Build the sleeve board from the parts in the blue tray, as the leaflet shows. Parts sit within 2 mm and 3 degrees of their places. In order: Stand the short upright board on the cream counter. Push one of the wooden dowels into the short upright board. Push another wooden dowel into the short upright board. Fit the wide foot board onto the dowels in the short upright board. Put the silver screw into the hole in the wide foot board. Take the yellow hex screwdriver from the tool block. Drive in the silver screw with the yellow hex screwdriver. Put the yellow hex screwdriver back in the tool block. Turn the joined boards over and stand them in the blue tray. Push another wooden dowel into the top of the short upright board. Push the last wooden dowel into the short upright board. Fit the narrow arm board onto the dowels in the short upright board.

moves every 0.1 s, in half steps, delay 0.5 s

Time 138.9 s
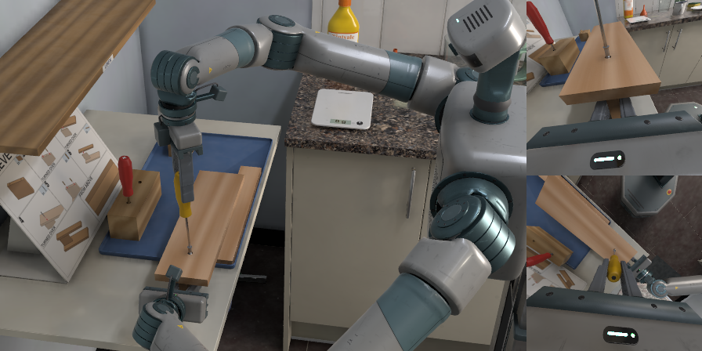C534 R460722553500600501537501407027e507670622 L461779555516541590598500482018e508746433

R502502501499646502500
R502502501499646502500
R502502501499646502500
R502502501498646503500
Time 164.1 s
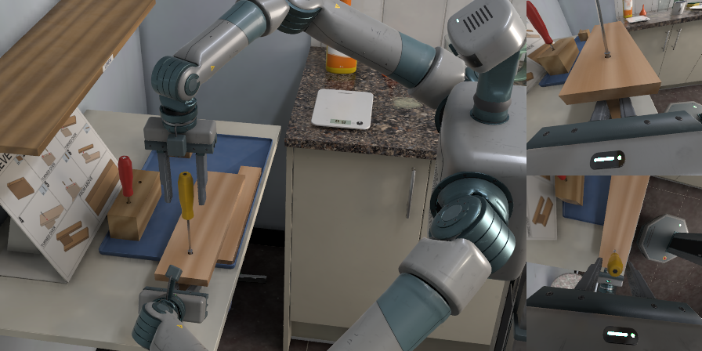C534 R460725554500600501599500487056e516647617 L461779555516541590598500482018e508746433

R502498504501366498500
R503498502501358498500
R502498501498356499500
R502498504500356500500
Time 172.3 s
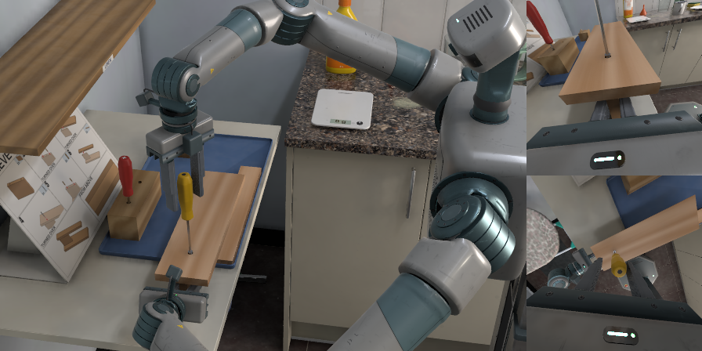C534 R460725554500600501562499578056e512655620 L461780555516541590598500482018e508746433

R503498502501356498500
R503498502498358499500
R503498502498358499500
R501500503499358497500
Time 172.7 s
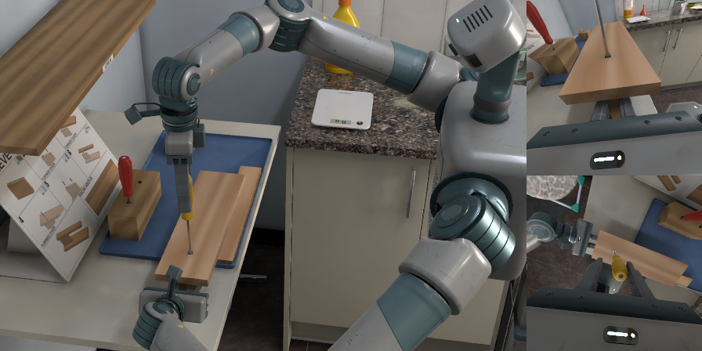C534 R460725554500600501486499599056e511660622 L461780555516541590598500482018e508746433

R502498501501356498500
R502498501501356498500
R503498502500356500500e496516500
R503498502500356500500
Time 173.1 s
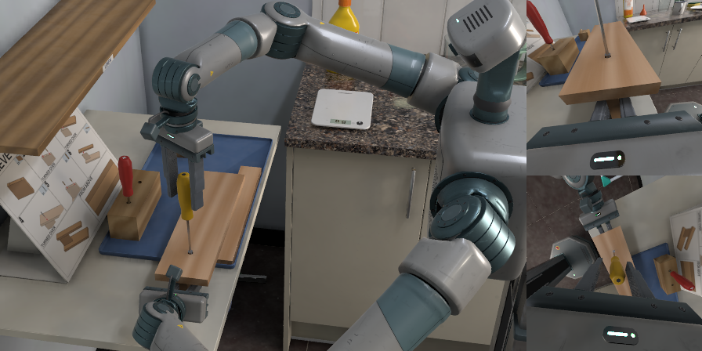C534 R460725553500600501418499558056e509664622 L461779555516541590598500482018e508746433

R502498504500356500500
R503498502501356498500
R502498501501358498500
R502498501501358498500
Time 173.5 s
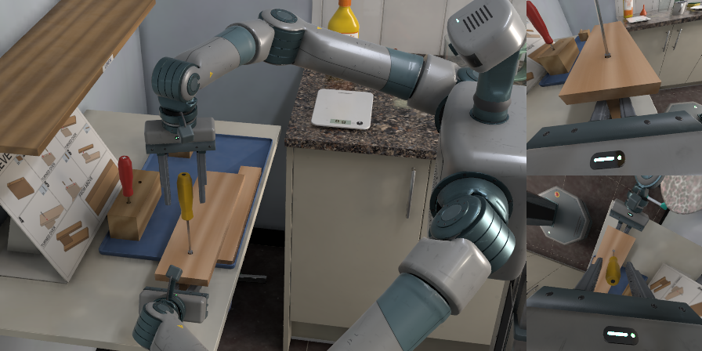C534 R460725553500600501402500480056e508668623 L461780555516541590598500482018e508746433

R503498502501358498500
R503498502501370498500
R503498502501410498500
R503498502500452500500
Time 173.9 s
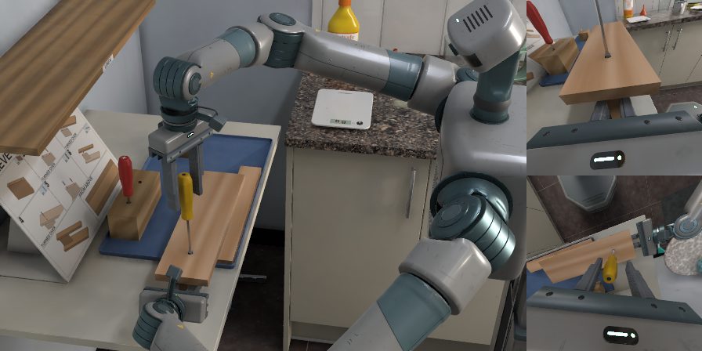C534 R460725554500600501447501415056e507670623 L461780555516541590598500482018e508746433

hold
R502498501500496500460
R502498501500500500460
R502498501500500500460
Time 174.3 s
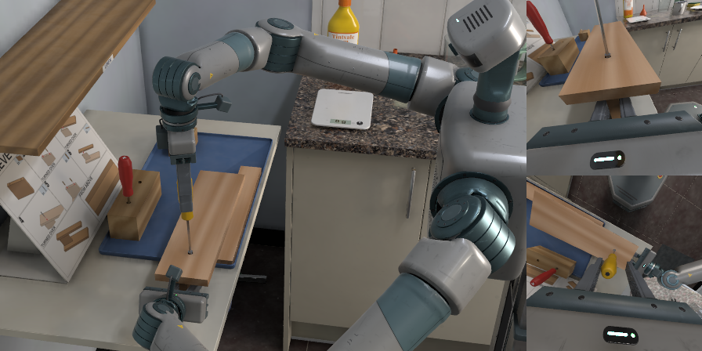C534 R460725554500600501523501403056e507673623 L461780555516541590598500482018e508746433

R503498502500500500490
R503498502500514500490
R503500502499554502490
R503500502499598502500
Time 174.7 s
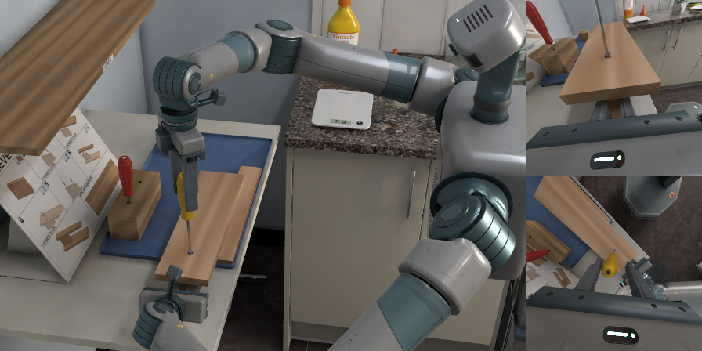C534 R460725554500600501543501410044e507673623 L461780555516541590598500482018e508746433

R503502502499630502500
R502502501499644502500
R502502501499648502500
R502502501499650502500e504484498
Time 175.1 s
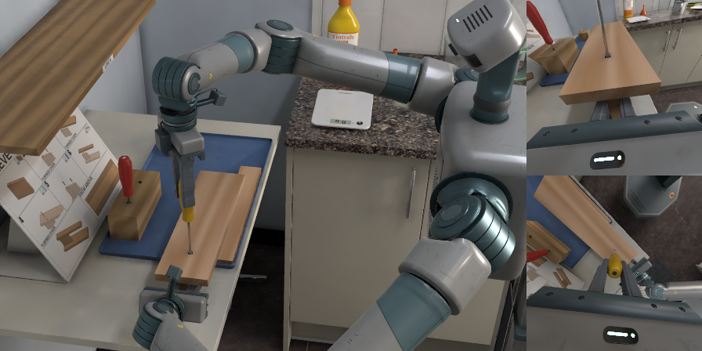C534 R460725553500600501542501409027e507673623 L461780555516541590598500482018e508746433

R502502501498650503500
R502502501498650503500
R502502501498650503500
R501502503498650503500
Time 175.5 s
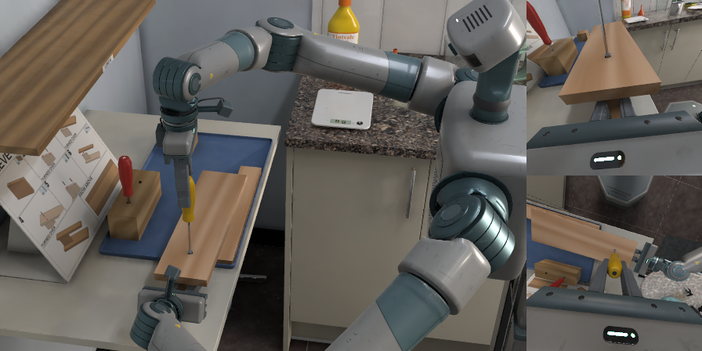C534 R460725554500600502486502401027e507672623 L461779555518541590598500480018e508746434

R501502503498650503500
R501502503498650503500
R502502501500650504500
R500502500501652503500
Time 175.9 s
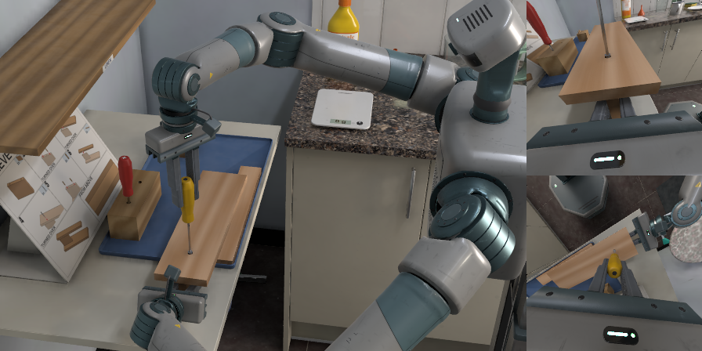C534 R460725554500600502418501442027e508669622 L461779555518541590598500480018e508746434

R502502501501652503500e507476492
R501502503501650503500
R501502503500650504500
R501504503500650504500
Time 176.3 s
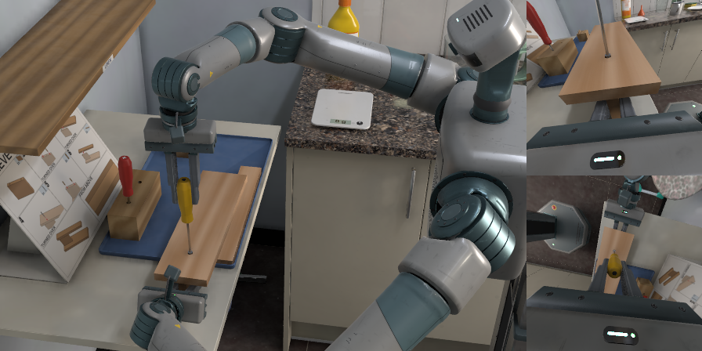C534 R460725554501600501400500509027e508666623 L461780555518541590598500480018e508746434

R501504503500650504500
R501504503501650503500
R501504503501650503500
R501504503501652503500e511470486
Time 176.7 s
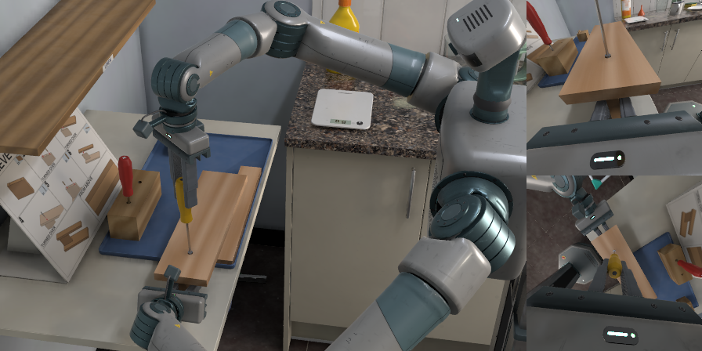C534 R460725553501600501447499585027e510662622 L461779555518541590598500480018e508746434

R502504501501652503500
R502504501501652503500
R502504501501650503500
R501504503501636503500
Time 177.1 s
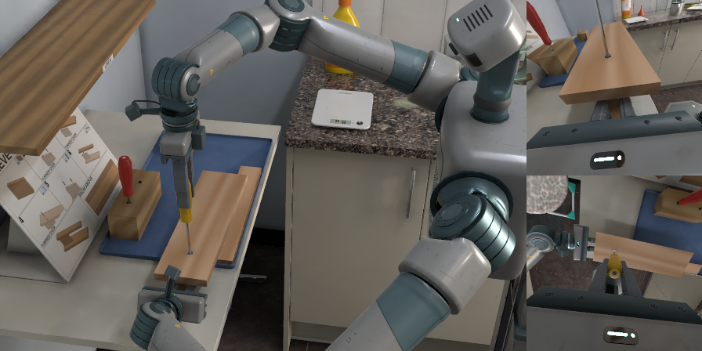C534 R460725554501600501524499597027e511658622 L461779555518541590598500480018e508746434

R501504503501596503500
hold
hold
hold
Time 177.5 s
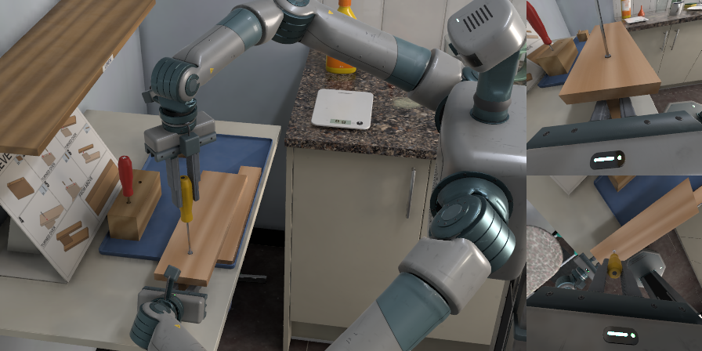C534 R460725554501600501587499549027e513653620 L461779555518541590598500480018e508746434

hold
R501504503499508502500
R501504503499508502529
hold
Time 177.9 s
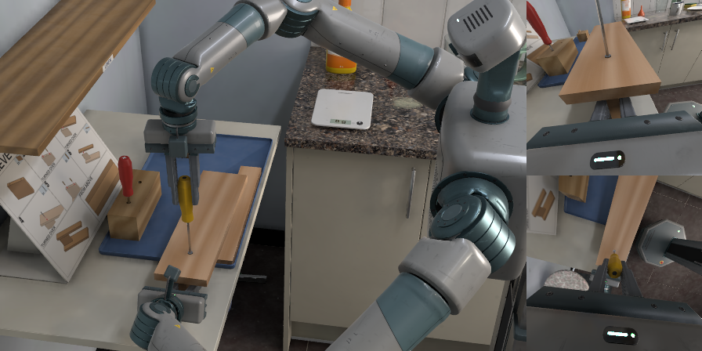C534 R460725553501600501600499494027e515649618 L461779555518541590598499480018e508746434

hold
hold
R503496502502500501500
R503498502500468500500
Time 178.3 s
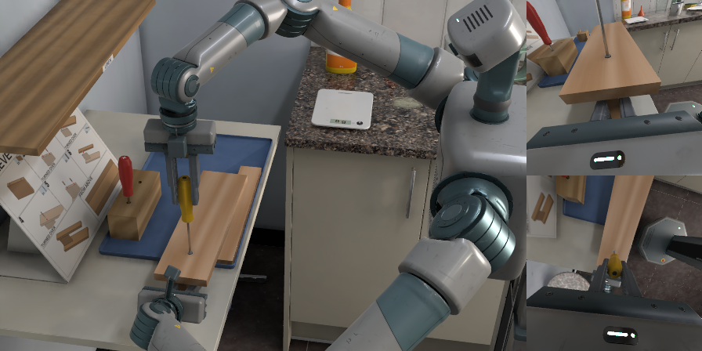C534 R460725553501600501600499491027e515649618 L461779555518540590598500480018e508746434

R503498502500424500500
R502498501500386500500
R501498503500366500500
R503498502501358498500
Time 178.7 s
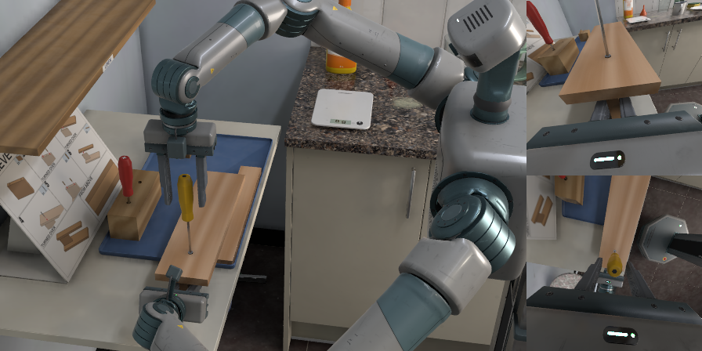C534 R460726554500600501599500488056e515649618 L461779555516541590598500482018e508746433

R503498502501356498500
R503498502501356498500
R502498501501356498500
R502498501499358497500
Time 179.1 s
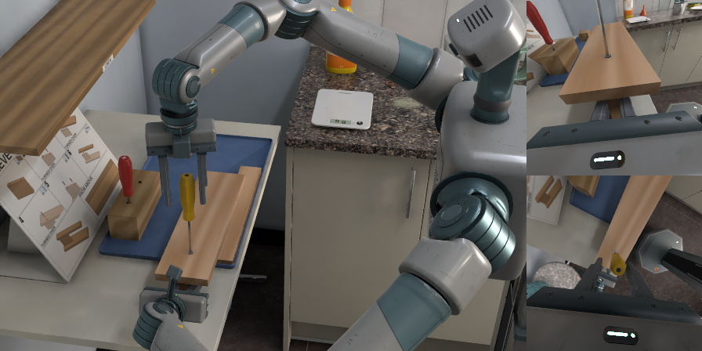C534 R460726554500600501598500521056e514651619 L461779555516541590598500482018e508746433

R502498501499358497500
R503498502498356499500
R503498502498356499500
R503500502500356500500
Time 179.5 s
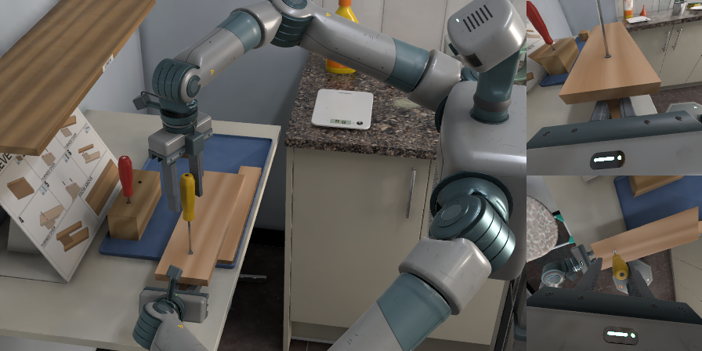C534 R460726554500600501552499585056e512656621 L461779555516541590598500482018e508746433

R501498503500356500500e492522498
R502498501501356498500
R502498504501356498500
R503498502501356498500
